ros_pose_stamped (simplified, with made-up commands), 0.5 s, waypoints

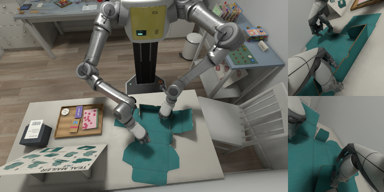R 761 -90 44, 16 7 -98, 71 68 16, 21, tips 16 25 122, 17 78 124, 7 47 80, -11 43 71. L 603 63 20, -15 12 -98, -80 57 19, 35, tips 12 -8 133, 18 -72 133, 7 -47 79, -11 -43 70. Base. Camera 963 -89 873, -51 3 -86, 8 100 -1
right_pose: {position: {x: 0.7605, y: -0.0904, z: 0.0442}, orientation: {x: 0.394, y: 0.915, z: 0.064, w: 0.060}}
right_gripper: {position: 0.0211}
right_thumb: {thumb_x: 0.0155, thumb_y: 0.0251, thumb_z: 0.1221}
right_index: {index_x: 0.0172, index_y: 0.0777, index_z: 0.1237}
right_middle: {middle_x: 0.0065, middle_y: 0.0472, middle_z: 0.0803}
right_ring: {ring_x: -0.0107, ring_y: 0.0434, ring_z: 0.0712}
left_pose: {position: {x: 0.6028, y: 0.0626, z: 0.0203}, orientation: {x: 0.456, y: -0.885, z: -0.087, w: 0.042}}
left_gripper: {position: 0.0346}
left_thumb: {thumb_x: 0.0118, thumb_y: -0.0085, thumb_z: 0.1330}
left_index: {index_x: 0.0178, index_y: -0.0716, index_z: 0.1329}
left_middle: {middle_x: 0.0068, middle_y: -0.0469, middle_z: 0.0790}
left_ring: {ring_x: -0.0106, ring_y: -0.0432, ring_z: 0.0699}
base: {forward: 0.0000, left: 0.0000, turn_left: 0.000}

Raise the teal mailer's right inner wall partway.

right_pose: {position: {x: 0.7350, y: -0.1553, z: 0.0903}, orientation: {x: 0.394, y: 0.915, z: 0.063, w: 0.057}}
right_gripper: {position: 0.0220}
right_thumb: {thumb_x: 0.0155, thumb_y: 0.0240, thumb_z: 0.1221}
right_index: {index_x: 0.0169, index_y: 0.0783, index_z: 0.1238}
right_middle: {middle_x: 0.0066, middle_y: 0.0474, middle_z: 0.0802}
right_ring: {ring_x: -0.0107, ring_y: 0.0434, ring_z: 0.0713}
left_pose: {position: {x: 0.6012, y: 0.0647, z: 0.0058}, orientation: {x: 0.456, y: -0.883, z: -0.102, w: 0.048}}
left_gripper: {position: 0.0473}
left_thumb: {thumb_x: 0.0118, thumb_y: -0.0096, thumb_z: 0.1330}
left_index: {index_x: 0.0162, index_y: -0.0979, index_z: 0.1356}
left_middle: {middle_x: 0.0068, middle_y: -0.0470, middle_z: 0.0791}
left_ring: {ring_x: -0.0106, ring_y: -0.0437, ring_z: 0.0695}
base: {forward: -0.0001, left: 0.0000, turn_left: 0.000}
